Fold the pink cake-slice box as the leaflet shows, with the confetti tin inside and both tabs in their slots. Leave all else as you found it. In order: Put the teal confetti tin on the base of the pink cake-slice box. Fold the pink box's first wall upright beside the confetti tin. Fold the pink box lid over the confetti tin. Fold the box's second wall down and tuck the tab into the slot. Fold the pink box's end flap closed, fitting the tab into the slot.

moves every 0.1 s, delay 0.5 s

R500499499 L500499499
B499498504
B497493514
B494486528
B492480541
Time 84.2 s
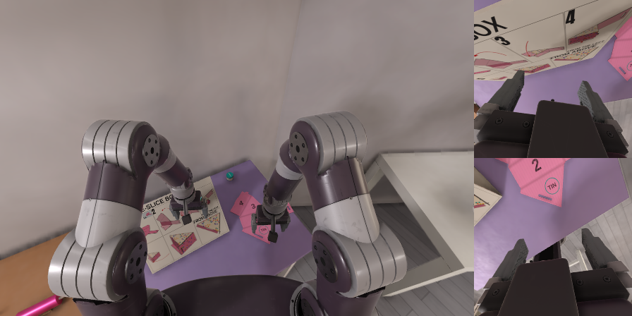C547 R530674327500600500600500506094e536551307 L460673339500600500600500506094e457554307

B490474553
B488469562
B487466568
B486464572
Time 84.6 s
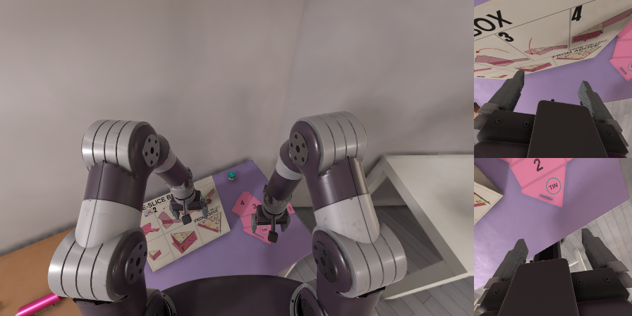C547 R530674327500600500600500506094e537551306 L460673339501600500600499506094e459554306

B486464573
B487465570
B488468565
B489471559
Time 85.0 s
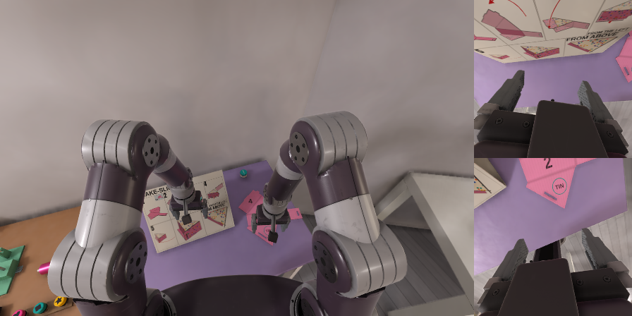C547 R530674327500600500600500506094e536551306 L460673339500600500600500506094e458554309

B490476549
B493482536
B496489522
B498496510
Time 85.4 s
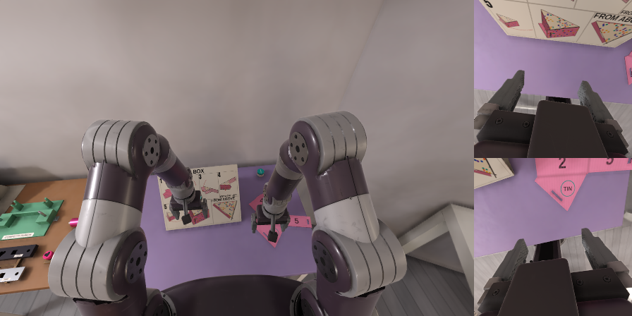C547 R530674328500600500600500506094e536551307 L460673340500600500600500506094e457554307

hold
hold
hold
hold
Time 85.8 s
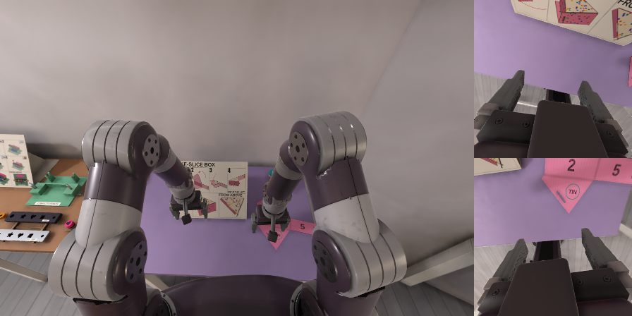C547 R529674328500600500600500506094e535551307 L459673340500600500600500506094e457554308

hold
hold
hold
hold
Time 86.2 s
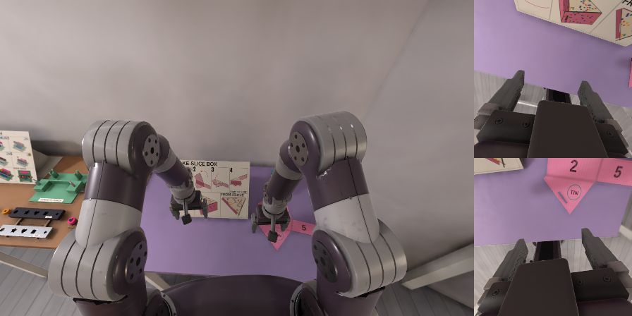C547 R530674327500600500600500506094e536551307 L460673340500600500600500506094e458554307

R502501507501500500500 L505500498501499500460
R505504516502500500500 L511501497502498500460
R508508528504501501500 L519503495504496499460
R511510540506501501500 L527505493505494498460
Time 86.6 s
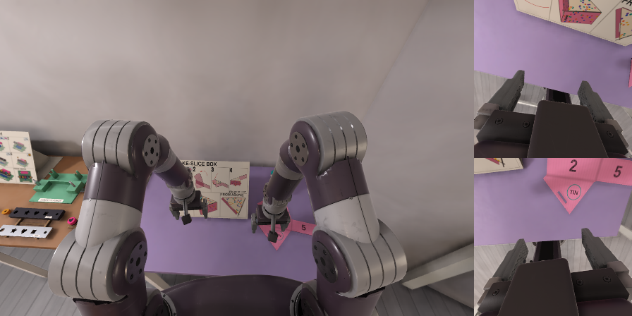C547 R530674327500600500600500506094e536551307 L460673340500600500600500506094e457554307

R513511547507502501500 L534506492507492497464
R514512549507502500500 L538506493509491495500
R514513550507501500500 L539507492510491493500
R513512549508501500500 L538506492510491492500
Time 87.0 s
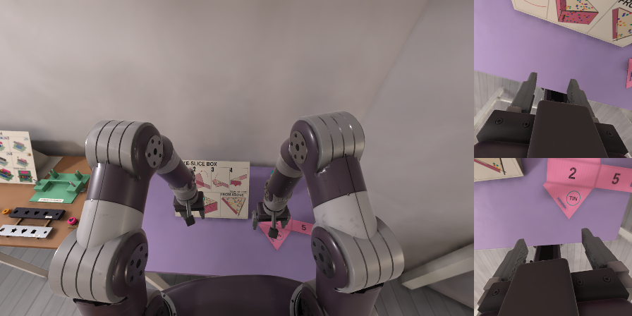C547 R531676333500600502600500506094e537552309 L463674339500600503600499508039e459554307

R511510541507501500500 L533504493508492492500
R509507532506501500500 L528502494506494492500
R507506529505501499500 L526502494506495492500
R509508534505501499500e501509508 L530503494506494490500e503514477
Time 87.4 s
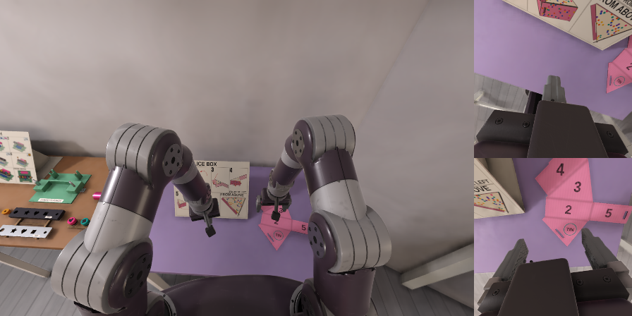C547 R537682356498599512600501504094e541562320 L480677336506598516597491521000e469556304

R511510543506501500500 L537504493507493487500
R513512549507502500500 L542505491507493485500
R514512551508502499500 L543505490506493484500
R514513550508502499478 L542506490505495483500
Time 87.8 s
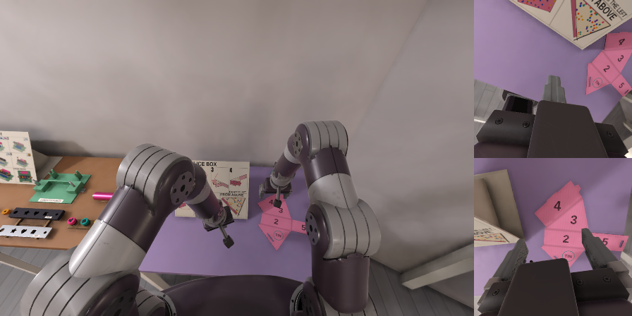C547 R540686371498598519600501503094e544568326 L491679334513596527593480529000e472559296

R513515549508502500500 L541505490503496482500
R512517546508501500500 L539505490502496483500
R511520543508501499500 L535504491502497485500
R509518535507502499500 L528503493501499488500
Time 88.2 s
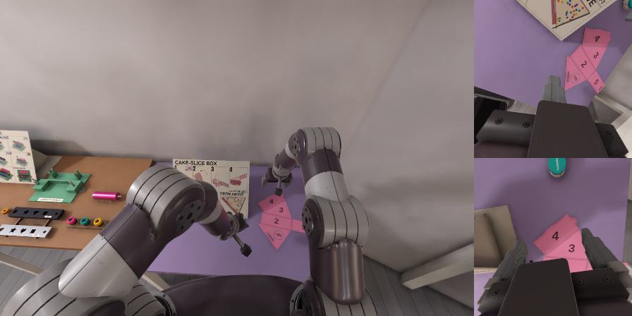C547 R545690390499596527600501500094e547577333 L507681331526589538584460536000e476564289

R506513524505501499500 L518502494500500491500
R503507513504500500500 L510500496500500494500
hold
hold
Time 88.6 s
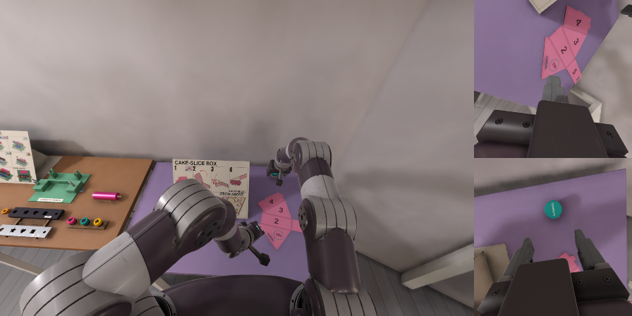C547 R551699414500593538600500498072e550599341 L526684327545577545567437539000e486573287

R499499499
L499500499
hold
hold
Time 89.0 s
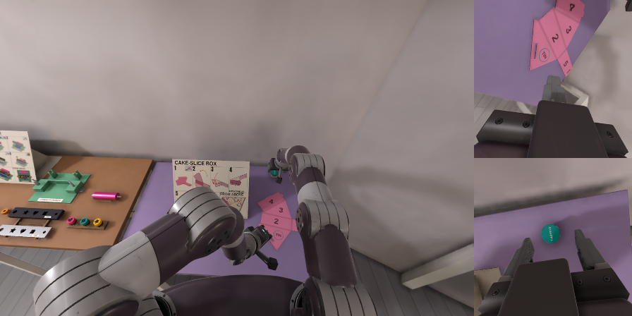C547 R553703421501591542600501497072e551608342 L532684326552572546561431539000e488576287

hold
R498497498 L499498498
hold
L499499499
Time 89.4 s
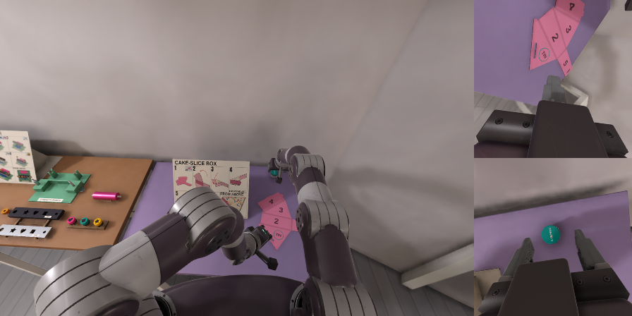C547 R553703421501590543600501497072e551608342 L532684326552572546561431539000e488576287

hold
hold
R499504502
R498510504
R498516505
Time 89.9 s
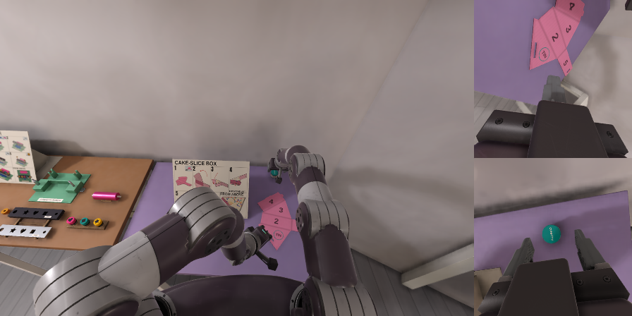C547 R553703421501591543600500497072e551608342 L532684326552572545561431539000e488576287

R498518507500500499500
R499518507
R500515506
R500512503
R500508502e500528492
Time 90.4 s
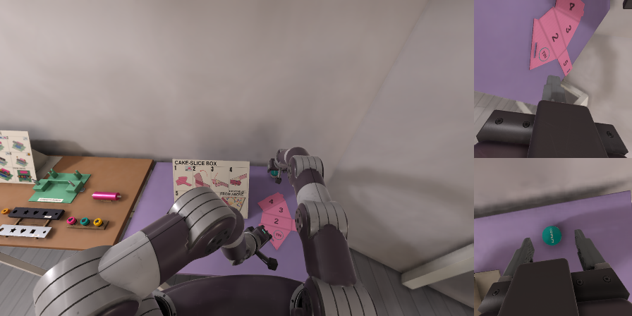C547 R552706422501591542600501497072e551612342 L532684326552572546561431539000e488576287

hold
hold
hold
R499499498500500500460
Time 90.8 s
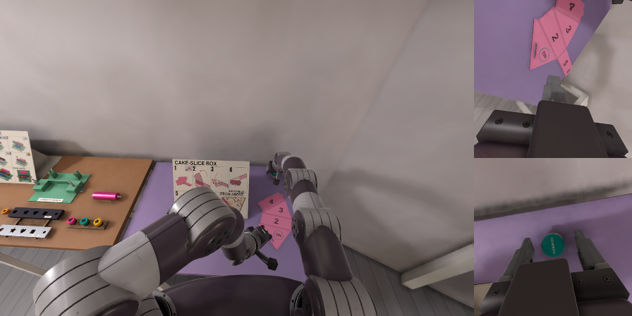C547 R552714425501591542600500497072e550626341 L532684326552572545561431539000e488576287

R499499498500500500460
R499499499500500500460
R499498499500500500462
hold
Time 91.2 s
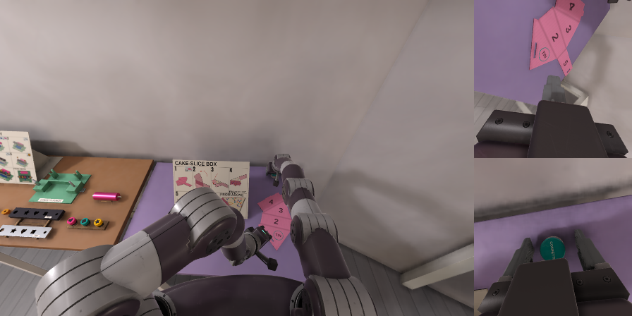C547 R552717426501591542600500497072e550634339 L532685326552572545561431539000e488577287

hold
R499493495 L492499498
R499486489 L484499498
R498481478500499500500 L475499498
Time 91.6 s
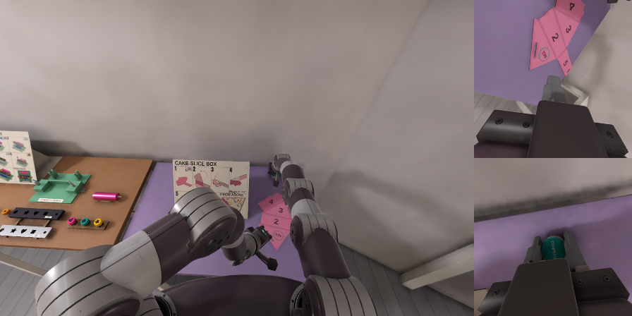C547 R552717426501591542600500497037e550635339 L532685326552572546561431539000e488577287

R497481468 L469499497
R496485458e500470499 L473499497e483498502
R496492451 L481499498
R496496447 L490499499
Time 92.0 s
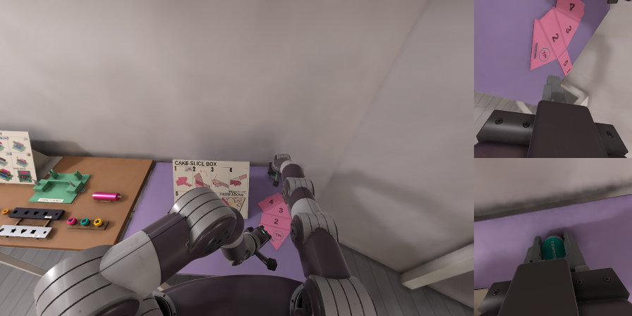C547 R552716426501591542600500497037e550631340 L530685325552572545561432539000e487576287

R496499447499499500500 L497499499
R496500449
R496500448
R496500448
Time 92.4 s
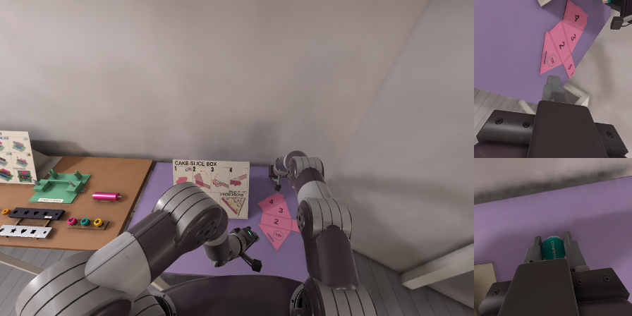C547 R551709410501590543600500498037e550604337 L518685325552572545561431539000e480575289

R496500448
R495500448499499500500
R495500449
R496501450500499501500
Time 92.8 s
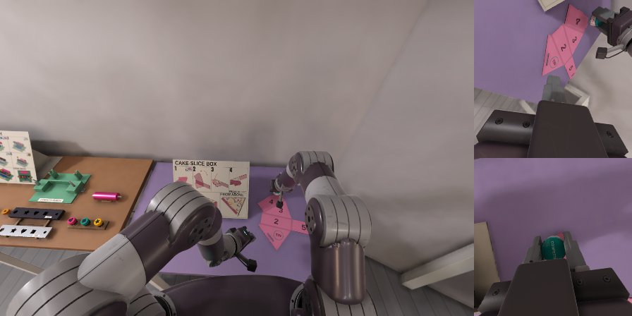C547 R550708390501590543600500499037e550595332 L517685325552572545561431539000e479575289

R496503452
R497507459
R497512468
R498514478
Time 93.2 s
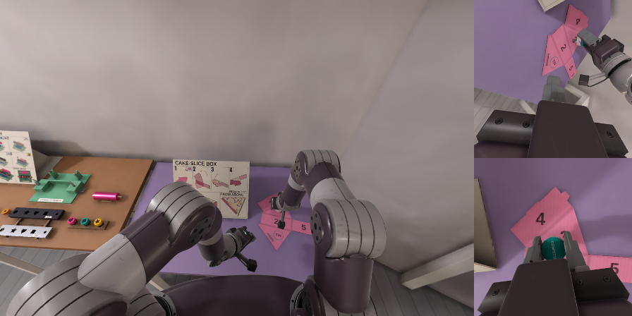C547 R549708365501591542600499499037e549588325 L517685325552572546561431539000e479575289

R499513486
R500509493
R500505497500499500522
Re500506526
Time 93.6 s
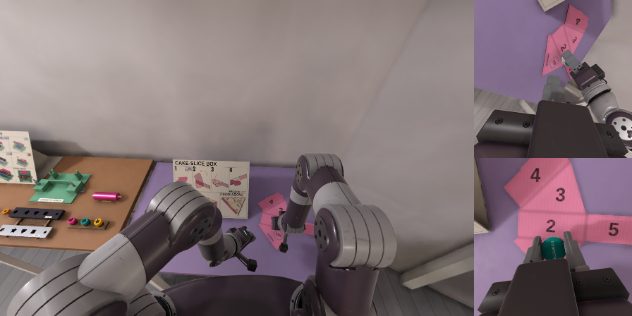C547 R548711346500590543600500500037e548590323 L517685325552572546561431539000e479575290

R499500499500500500500
hold
hold
hold
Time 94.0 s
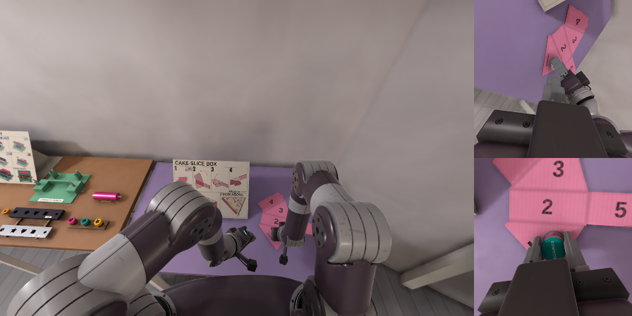C547 R548716341500591542600500500037e548595323 L517685325552572546561431539000e479575289

R500495498499497498500
R500490497498493497500 L500500499501499500500
R500485495497490496500 L501501501502497502500
R500481494496487494500 L503502503503496504500
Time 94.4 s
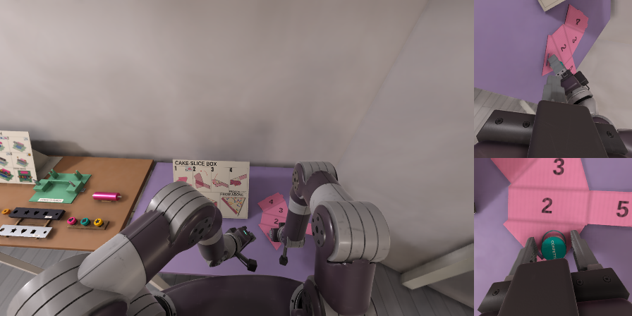C547 R548716341500591542600500501059e548595323 L517685325552572546561431539000e479575289

R501482495495485493500 L508505504503497503500
R504486498494485493500 L512507505501499500500
R508492503494485494500 L516509506
R511497506494484494500 L519511508499501499500
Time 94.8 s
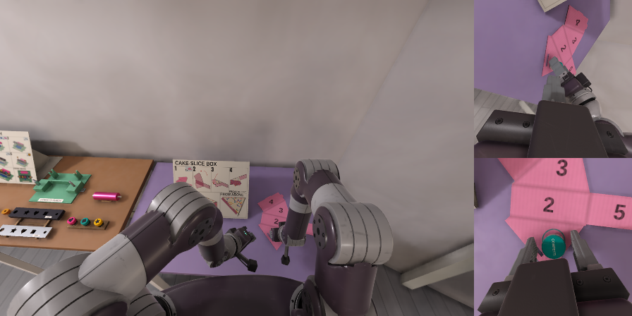C547 R548714340499591540600497508059e548593323 L517685325551572547561431539000e480575289

R513499507493484494500 L520511508499502499500
R514499508493485494500 L520511508
R514499508494485495500 L520511508500501499500
R513499507494484496500 L520511508499501499500
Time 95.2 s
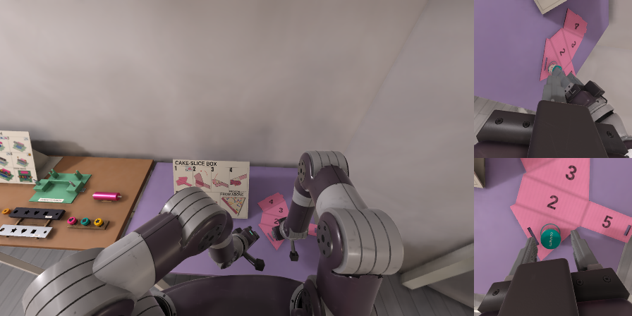C547 R550707340500595532593488534059e550583321 L522689328547572550562432540000e485579289

R512499507493484496500 L520511508499501499500
R512499507493484496500 L519511507
R513499507494483497500 L520510508500501499500
R513499507494483498500 L519511508500502499500
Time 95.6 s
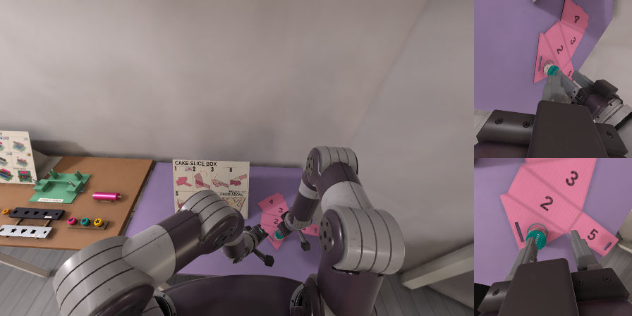C547 R555707342502597523583486554059e553582321 L530693332549572549562432539000e489584291

R513500508494484499500 L517511507
R512502507495484499514 L515511506499501499500
R510508505495483499500 L512511506
R508514503496484500500 L508510505
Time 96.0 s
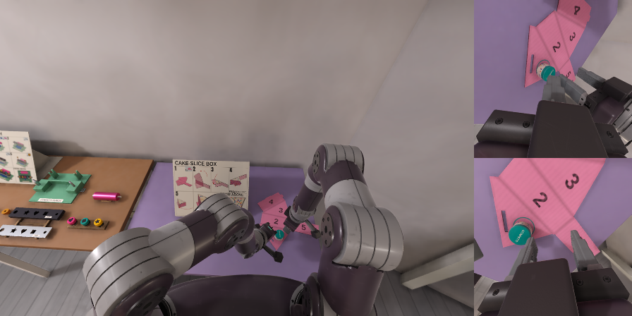C547 R560707346502599514566488574059e557582323 L540699336550573547562432539000e494591294

R507517501497486500500 L505509503
R505517501497488500500 L503508501
R502516500498492500500 L500507500
R501514499 L499505500
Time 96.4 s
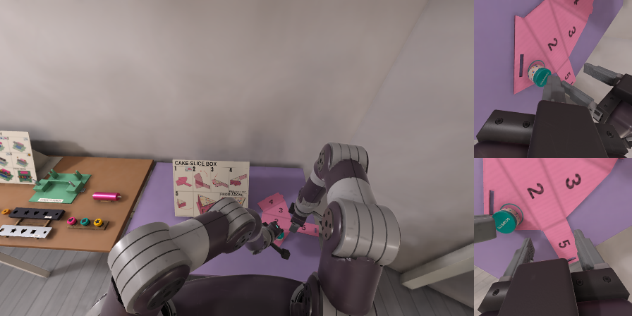C547 R566709350501600504542496591073e561585326 L548705340552572546562431539000e498599296

R500511500501499500500 L498505499
R500507500 L498506499
R500505500
hold
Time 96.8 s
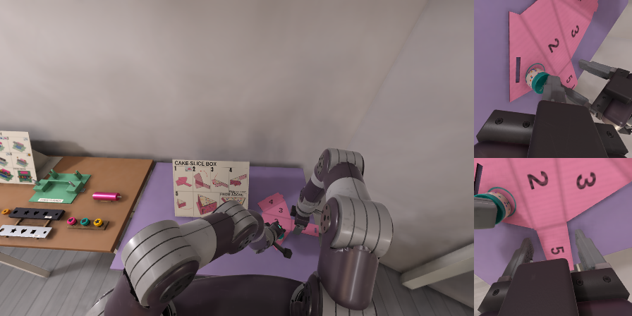C547 R569717350500600499525501597073e564593329 L550709341552572546561431539000e499603297

hold
R497502495 L498509499
R494500492 L498512499
R494500491500501500500
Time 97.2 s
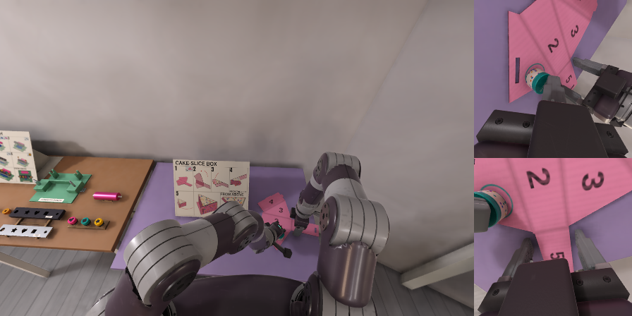C547 R570719351500600500524500597073e565596331 L551709342553571546560430538000e500604298

R496499495 L498512499
R497496495
R498493495
R497488494
R497483492
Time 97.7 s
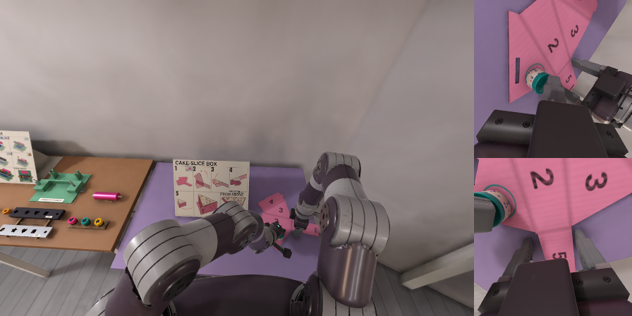C547 R568719350500600500523500597073e564595331 L550709342553571546560430538000e500604298

R496481489
R496484489
R499498501
R503512514
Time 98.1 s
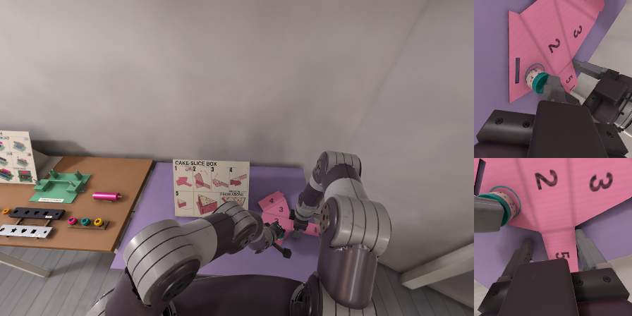C547 R568717349501600501524499597074e564593330 L550709342554571546560430538000e500604298

R503519513
R501520506
R500513501
hold
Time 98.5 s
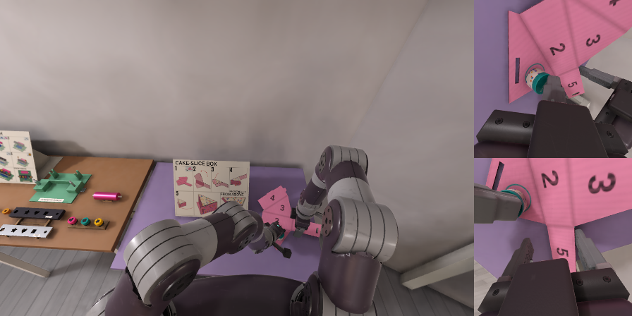C547 R567710346501600501525498597074e563586327 L551709342554571546560429538000e500604298

hold
hold
hold
hold
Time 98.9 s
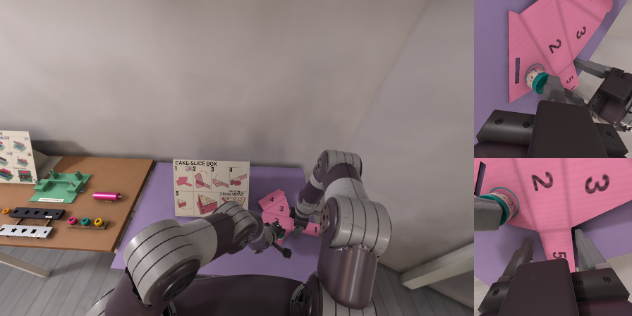C547 R568718350500600500524500597073e564595331 L551709342554571546560430538000e500604298

R501501501
R501501502
R501501502
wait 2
R500500497
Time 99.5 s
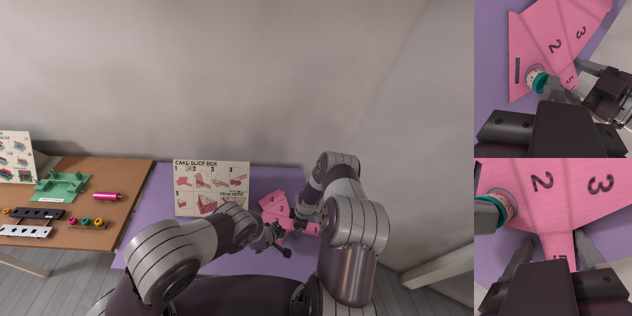C547 R568718351500600500524500597073e564595331 L551709342554571546560429538000e500604298

R500499493
R500495493
R500491495
R498487492500500505500
